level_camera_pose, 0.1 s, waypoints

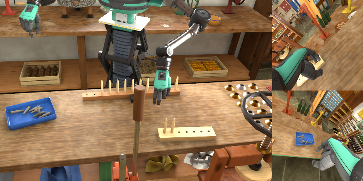R -479 584 1246, 0 100 0, -22 0 -98, 19, tips 15 23 125, 15 70 125, 6 44 74, -10 41 66, -21 39 59. L 138 754 971, 1 100 2, 8 -2 100, 31, tips 15 -24 124, 24 -70 125, 6 -70 125, -10 -41 66, -21 -39 60. Base. Camera 913, 3 59 81, 100 -6 0
R380646562500600500478500402019t500500500i500500500m500500500r500500500l500500500 L535688493501600502508498600031t500500500i500500500m500500500r500500500l500500500 B500500500

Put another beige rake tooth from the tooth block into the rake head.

R380646562501600500478500402019i500500501m500500499r500501500 L540688487501600501510498599031i499499499m499500500
